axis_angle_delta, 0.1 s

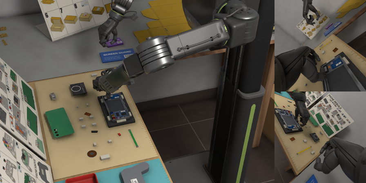R 389 -269 128, 0 0 -100, 93 36 0, 7, tips 15 25 91, 15 54 91, 6 36 62, -8 34 55, -18 33 50. L 461 -63 43, 1 -20 -98, -11 98 -20, 11, tips 14 -22 91, 15 -56 92, 5 -36 62, -8 -33 56, -18 -33 50. Base. Camera 749 1248 1084, -24 -75 -61, -95 31 0

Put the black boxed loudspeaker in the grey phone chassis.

right position: 0.0 0.0 0.0; gripper: 0.7; middle: 0.0 0.0 0.0; ring: 0.0 0.0 0.0; little: 0.0 0.0 -0.1
left position: 0.1 0.0 -1.1; rotation: -0.12 -0.11 -0.99 5.9; gripper: 1.2; thumb: 0.0 0.1 0.0; index: 0.0 0.0 0.0; middle: 0.0 0.0 0.0; ring: 0.0 0.0 0.0; little: -0.1 0.0 0.0
base: 0.0 0.0 0.0
